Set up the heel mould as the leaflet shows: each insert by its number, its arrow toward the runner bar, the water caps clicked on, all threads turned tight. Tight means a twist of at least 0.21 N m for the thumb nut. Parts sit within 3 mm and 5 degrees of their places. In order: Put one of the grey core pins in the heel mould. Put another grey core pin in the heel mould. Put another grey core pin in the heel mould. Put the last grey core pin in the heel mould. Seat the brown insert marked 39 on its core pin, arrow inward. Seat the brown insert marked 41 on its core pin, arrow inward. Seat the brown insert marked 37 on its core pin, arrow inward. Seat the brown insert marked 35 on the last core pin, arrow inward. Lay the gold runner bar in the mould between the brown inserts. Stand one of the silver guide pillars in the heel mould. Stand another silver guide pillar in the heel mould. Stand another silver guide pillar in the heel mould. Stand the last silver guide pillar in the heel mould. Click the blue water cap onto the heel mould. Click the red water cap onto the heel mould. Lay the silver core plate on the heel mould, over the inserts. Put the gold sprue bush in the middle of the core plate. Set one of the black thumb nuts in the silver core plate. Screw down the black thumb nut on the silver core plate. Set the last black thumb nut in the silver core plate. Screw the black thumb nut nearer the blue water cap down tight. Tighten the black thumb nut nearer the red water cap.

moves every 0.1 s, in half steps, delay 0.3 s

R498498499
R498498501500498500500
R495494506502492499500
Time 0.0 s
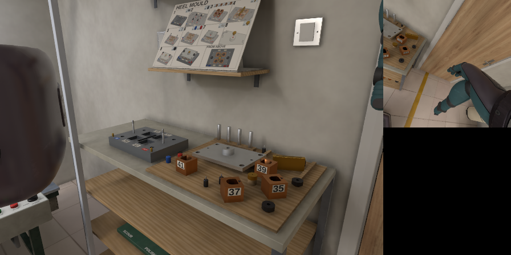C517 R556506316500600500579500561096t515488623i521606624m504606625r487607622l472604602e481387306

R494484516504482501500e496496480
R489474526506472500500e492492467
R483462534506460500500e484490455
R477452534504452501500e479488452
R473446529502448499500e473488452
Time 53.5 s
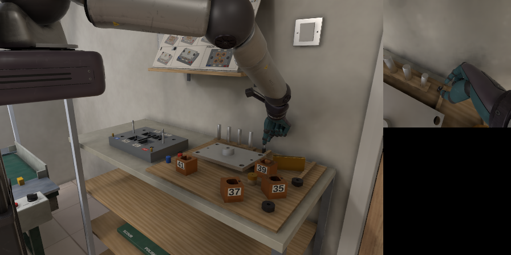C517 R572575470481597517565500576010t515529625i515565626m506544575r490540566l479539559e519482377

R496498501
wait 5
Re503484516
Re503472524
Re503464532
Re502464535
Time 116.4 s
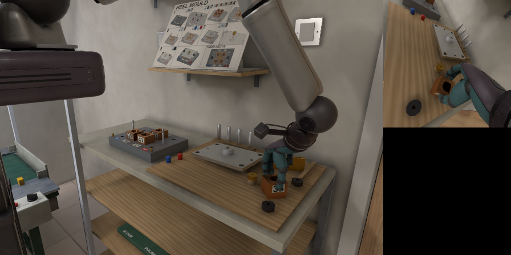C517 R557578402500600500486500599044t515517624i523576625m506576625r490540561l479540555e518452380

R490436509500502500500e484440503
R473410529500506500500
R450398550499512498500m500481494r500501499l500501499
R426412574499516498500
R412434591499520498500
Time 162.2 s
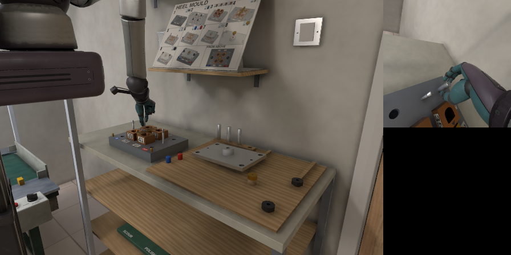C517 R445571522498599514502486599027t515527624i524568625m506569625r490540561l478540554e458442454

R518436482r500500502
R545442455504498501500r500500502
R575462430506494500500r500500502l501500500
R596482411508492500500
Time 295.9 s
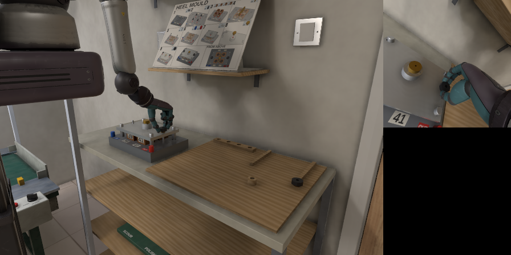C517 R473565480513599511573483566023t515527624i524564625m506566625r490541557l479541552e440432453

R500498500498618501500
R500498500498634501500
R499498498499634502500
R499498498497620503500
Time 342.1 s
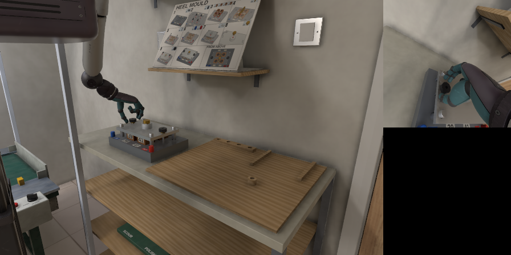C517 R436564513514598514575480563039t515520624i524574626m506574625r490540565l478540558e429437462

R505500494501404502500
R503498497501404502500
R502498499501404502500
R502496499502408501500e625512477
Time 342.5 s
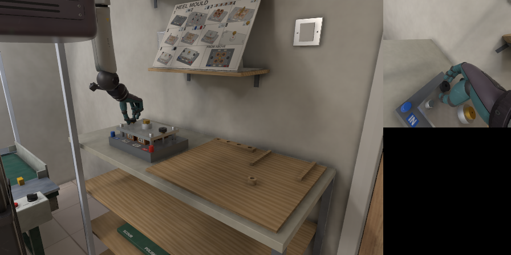C517 R436565511506598517527482595039t515520624i524574626m506574625r490540566l478539560e429432461

R504496501503412503500e587518482
R505496503503414503500e532522495
R505496503501410502500e495526504
R502498501501408502500
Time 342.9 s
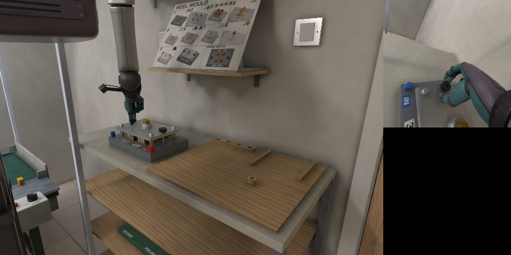C517 R436565511496599517475483595039t515520624i524574626m506574625r490540566l478539560e449433460

R503500497498428501500
R502500493498456501500
hold
hold
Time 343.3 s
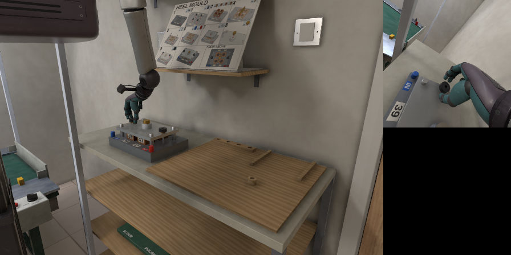C517 R436565512488598514433481572039t515520624i524574626m506574625r490540566l478539560e452436459

hold
R499498498
Rt500505500i500495500m500495500
R499498498500502500500
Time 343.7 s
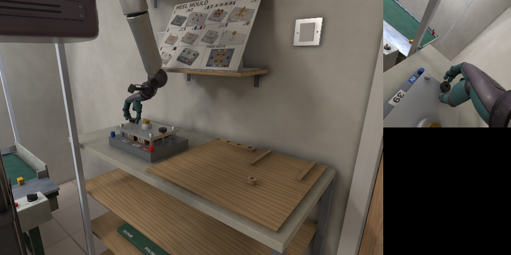C517 R436565511485598511421482558039t515520624i524574626m506574625r490540566l478539560e451439460

Ri500495500m500495500
R499498498500504500500t500504500i500494500m500495500
R499498498500504500500t500504500i500495500m500495500
R499498498500506500500i500494500m500498500
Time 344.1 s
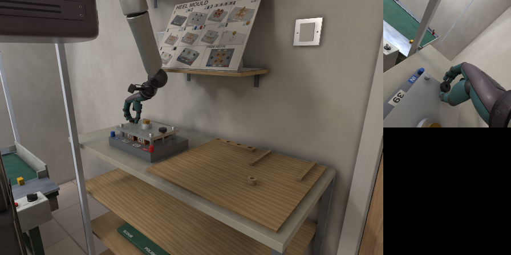C517 R436565511485598511421482559031t515524624i524570626m506570625r490540566l478539560e451439460

R499498498500518500500t500502500i500498500
R499498496502544499500t500510497i499495498m500495498r500500498l501500499
R499498496502570499500t501519494i499492497m500491496r500500497l501500497
R496498495500584500500t501517495m500492497
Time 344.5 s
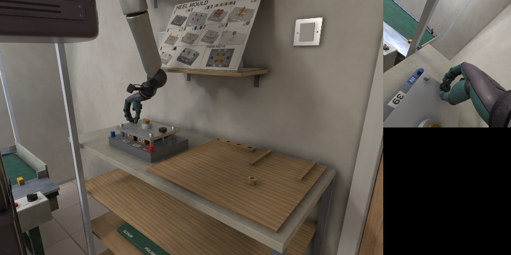C517 R436565511486598511423482561026t516525625i524565626m506567626r490540566l478539560e451439460

R496496495498588501500r500500497e496478499
R496496495498588501500t502517495i498492498m499492497r500500497l501500498
R496498495498590501500t502520494i498491497m499490496l501500498
R496498495499594498500t503523493i498490497m499489496r500500497l500500498
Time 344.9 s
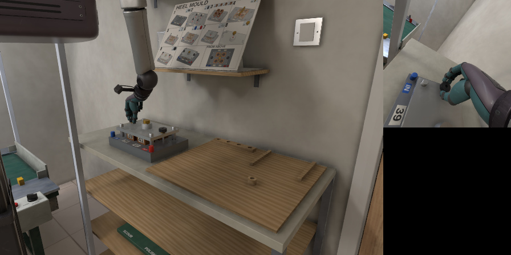C517 R436565511490598516449481584023t515527624i524564625m507566625r490540563l479539557e454435459

R498498494499596498500r500500497l500500498
R498496494501598498500t504522493l500500498
R499496496501596498500r500501498l500501498
R497496497501596498500i498489497l500501498e393510499
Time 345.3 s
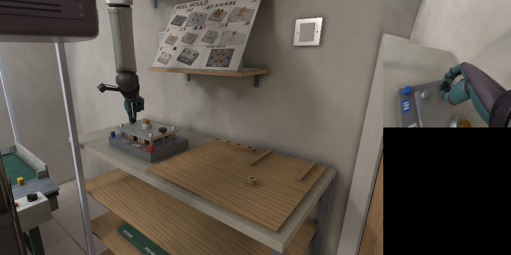C517 R435565511498598518496482598022t514527624i524564625m506566625r490540560l479539555e445432460

R496496499501598498500e452516500
R496496499502608499500r499501499l500501499e514534504
R498498499500622500500
R498498499498636501500
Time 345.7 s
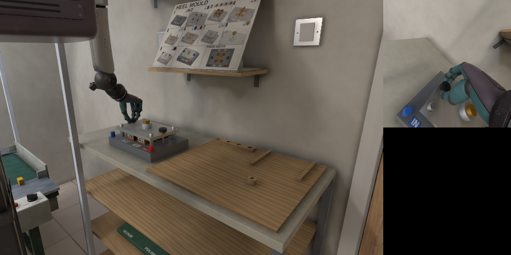C517 R435565512508598516547482587022t516528624i524564625m506566625r491540558l479540552e426432461

R498498499496644501500r500501499l500501499
R497498497496638501500
R497498497496624501500
R498498494496590501500
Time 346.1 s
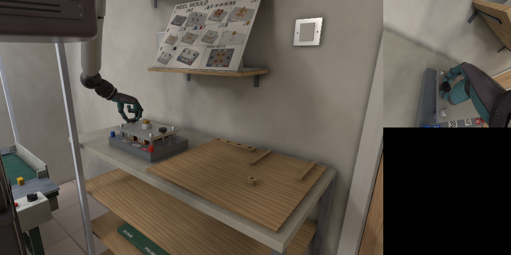C517 R435565512516598509590481539022t515527624i523564625m506566625r490541557l478541551e427439462

R498498492498552501500
hold
hold
hold
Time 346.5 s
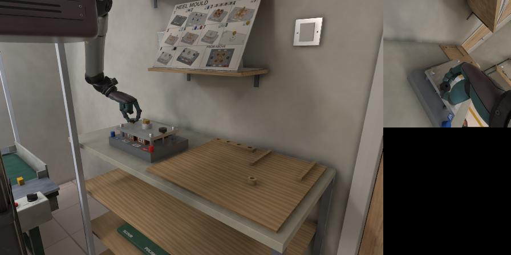C517 R436565512517598496596482478022t516528624i524565626m506566625r490542556l478542551e427456461

hold
Rt499514496i499491497m500493497r500501500
R498498494499498498500t500503499i500498499m500498499r500501500
R498498494499494498500t500498500i500501500m500501500r500499500
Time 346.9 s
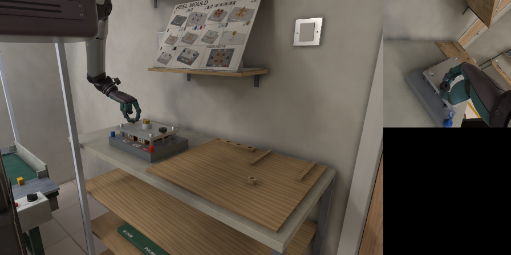C517 R435565512517598495595482472022t518528624i524565626m506566625r490542556l478542551e427458461

R498498494501488498500t500496500i499503500m500503500r500499500
R498496494502464499500t499493500i499507500m500506500r500499501l500500501
R500498494502434499500t498492500i499508499m500508499r500499504l500498504
R503496495502396499500t497495500m500505500l500499503
R505496494501372498500i500502499m500501500r500499507l501498505
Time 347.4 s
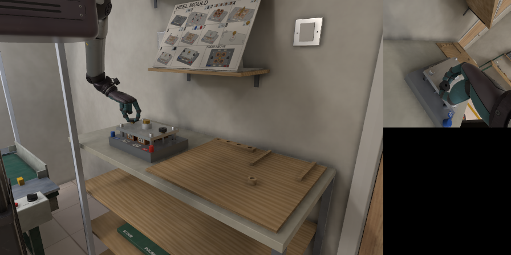C517 R435565512517598495595482475027t518526624i524568626m506569626r490542556l478542551e427458461

R503496491500364500500i500499500l500500503
R500498487500368500500r500500504l500500503e458418494
R500498487498378501500r500500502l500500502e430440490
R500498487498390501500r500500502e441460491
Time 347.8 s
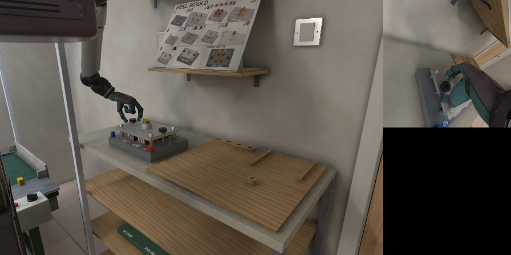C517 R435565512518598505596481521041t516519624i523576625m506575625r490540561l478540554e428445462

R503498489496402499500l501499502
R505500488498408501500
R506500492500408500500
R505500494501406502500l500500501
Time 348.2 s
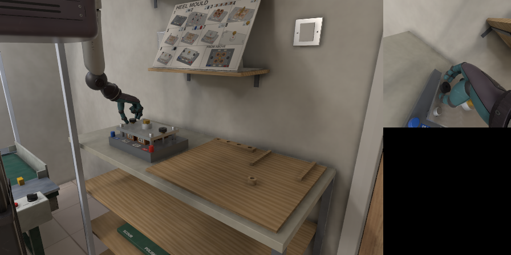C517 R435565512511598516559481578040t515519624i523574625m506574625r490540565l478540558e420434461

R501498498501404504500
R500496500501404504500
R502496501503406503500e618510482
R505496503502408501500e570520490
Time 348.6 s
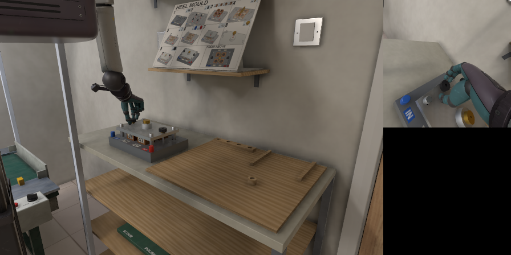C517 R436565511503598517512483598040t515519624i523574625m506574625r490540566l479539559e432432461

R505496503502408501500e516524499
R505496503502406501500e487534506
R502498499501412502500
R503500495498436501500
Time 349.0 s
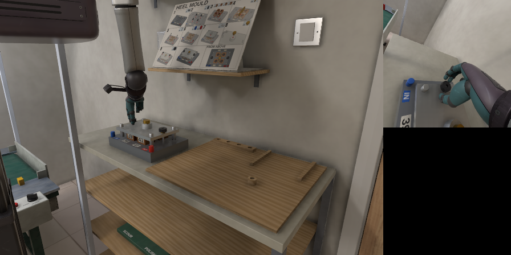C517 R436565511494598516462483591040t515519624i523574625m506574625r490540566l479539560e450433460

hold
R501498496498486501500
hold
hold
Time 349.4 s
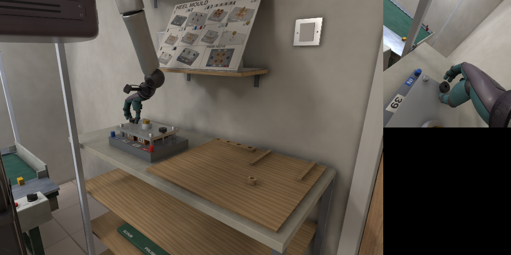C517 R436565511487598512424482563040t515519624i523574625m506574625r490540566l479539560e448438461

Rm500499500
Rt500504500i500496500m500495500
R499498498500502500500
R499498496500504500500t500504500i500496500m500495500
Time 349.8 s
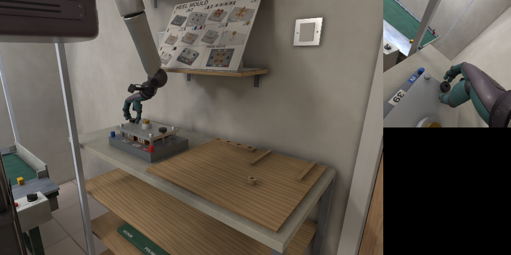C517 R436565511486598510421482558040t515519624i523574625m506574625r490540566l479539560e447440461

Rt500503500i500496500m500495500
R499498496500506500500t500503500i500496500m501500500
R499498496500512500500t500503500i500496500m500501500
R499498496502536501500t500503500i500496500
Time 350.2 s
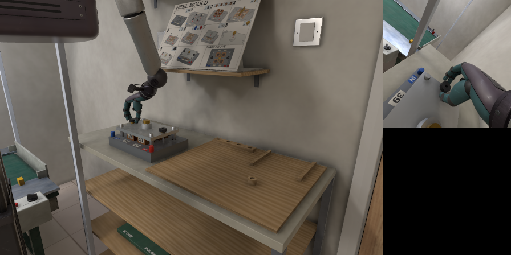C517 R436565511486598510421482559031t515523624i523570625m506569625r490540566l479539560e447439461

R499498496502562501500t500503500i500501500
R499498496502582499500i500499499m500497499
R496498495500590500500t501510498i499495499m500494498r500500498l500500498e503474497
R494500493498592501500t502516496i499491498m500491497r500500497l501500497
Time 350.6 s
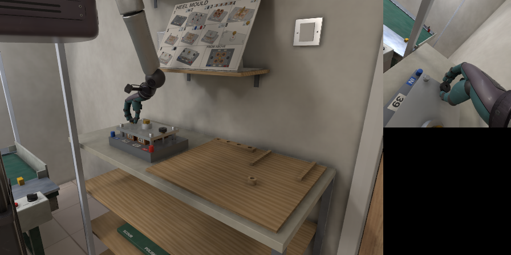C517 R436565511487598512429482568028t515525624i524567626m506570626r490540566l479539560e448438461

R492500494498594501500t503521494i499490498m500492497
R492500494498596499500t504522493i499490497m499492497r500500497l501501497
R494498493499598498500r500500497
R494498495499598498500t506522493i498489497m499491497l500500498
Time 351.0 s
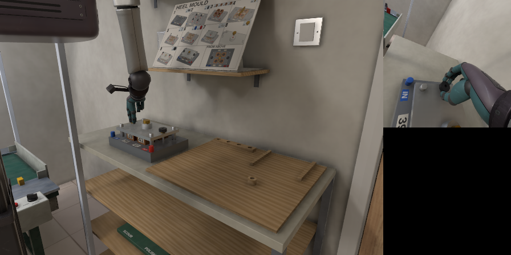C517 R436565512493598518469481593024t513526624i524566625m506566624r490540564l479539558e449434460

R494498495499596498500r500500497l500500498
R493498498501592498500i498488497l500500498e379506492
R494498500501592498500e432512495
R492498500502600499500r500501498l500501498e503526503
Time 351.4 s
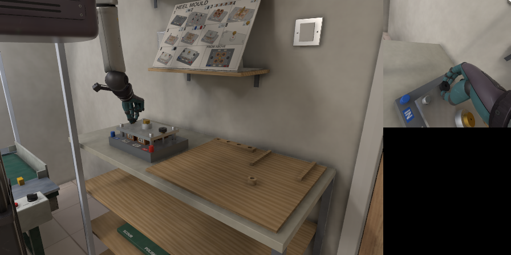C517 R436565511503598517521482596023t514528624i524566625m505566624r490540561l479540555e432432461

R494498502500612500500e548542508
R494498502498624501500
R497498503496636501500r499501498l500501499
R496500501496640501500
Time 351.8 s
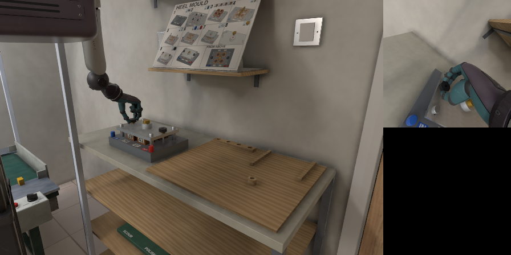C517 R436565511512598515567481572023t513527624i523566625m505565624r491540558l479541553e420434461

R496500501498630501500
R498498499498604501500r500502499
R497498497498566501500
hold
